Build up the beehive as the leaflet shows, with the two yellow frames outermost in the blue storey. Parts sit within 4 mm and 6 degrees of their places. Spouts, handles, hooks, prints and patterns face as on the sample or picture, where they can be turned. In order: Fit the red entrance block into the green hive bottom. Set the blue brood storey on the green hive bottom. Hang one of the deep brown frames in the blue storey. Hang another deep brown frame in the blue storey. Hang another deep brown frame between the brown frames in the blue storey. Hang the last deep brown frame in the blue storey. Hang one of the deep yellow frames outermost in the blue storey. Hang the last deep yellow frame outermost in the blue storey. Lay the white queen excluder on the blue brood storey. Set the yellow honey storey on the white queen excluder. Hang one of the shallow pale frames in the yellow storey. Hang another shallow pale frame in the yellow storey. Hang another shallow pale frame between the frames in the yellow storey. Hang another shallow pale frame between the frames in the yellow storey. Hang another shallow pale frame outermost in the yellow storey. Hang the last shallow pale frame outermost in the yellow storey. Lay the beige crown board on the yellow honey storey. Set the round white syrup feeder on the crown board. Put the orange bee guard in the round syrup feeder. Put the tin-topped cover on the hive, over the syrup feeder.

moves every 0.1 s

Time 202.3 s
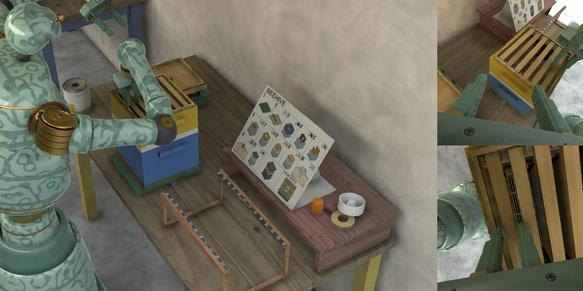C539 R431838722492599515586499552020e461813653 L417802775566565462452499413062e313791800

R501492498500501500500e501497500 L501506503501501502477
R505485494500503500500 L502515509503503504500
R515482481499508499500 L505529516505506508500
R526484468498513499500 L507539523507508511500
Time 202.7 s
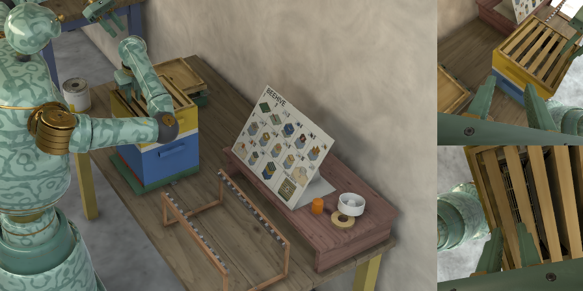C539 R434834719494599515588499547020e464809650 L418808779561570462448499415039e316793801

R533490459498517499500e519484456 L508546526509510512500
R535498455497518500500e515491452 L508547528510510512500
R535505455496519500500e510497450 L508548529510510513500
R535510455496519500500e505500450 L508548530511510513500
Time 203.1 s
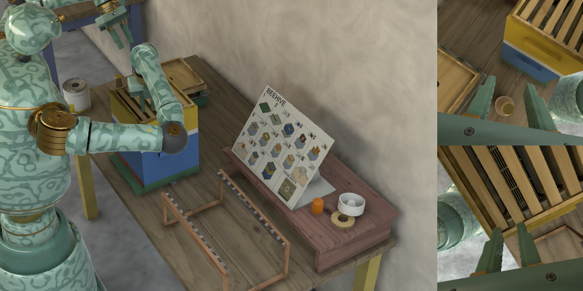C539 R448832701498599513597499524020e470805630 L422828790542583464436499423039e328798802

R535515456497518499500e501505451 L509548530512510512500
R534519457497517499500e498508452 L509547530512510511500
R533522458496517500500e495509455 L509547531513510511500
R531524458496517501500e491511457 L508547532513510511500
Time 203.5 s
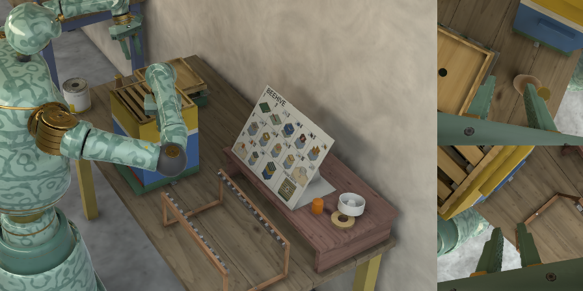C539 R463840683501600509600499498020e470808610 L425848803522594473425499434039e343803801

R531524459497517500500 L509546531514510510500
R531525459497516500500 L509546531514510509500
R531525459497516500500 L509545531514509508500
R531525459497516500500 L509542530514509507500
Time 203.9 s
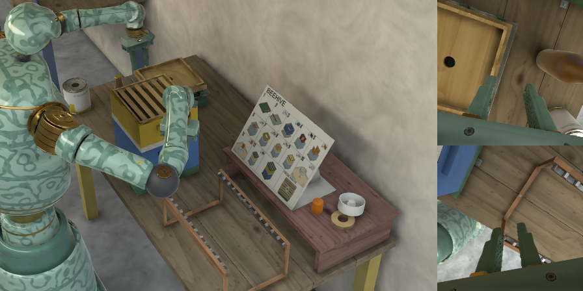C539 R476850666501600504597500474020e464812594 L429867816506599488416498445039e358809795

R531524460497516500500e486507473 L507532523511507505500
R528522462498515501500 L504520515508505503500
R521517471498512501500 L502509508505502502500
R514511481499508500500
